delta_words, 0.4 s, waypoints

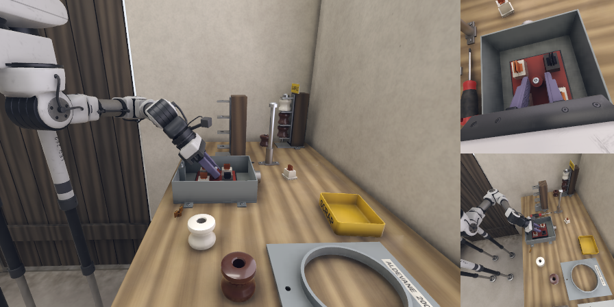R -43 278 633, 64 77 2, 4 0 -100, 29. Base. Camera 330, 0 33 94, 100 -1 0

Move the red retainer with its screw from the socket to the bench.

R down 2 tipaway 0 close 29 B500500500
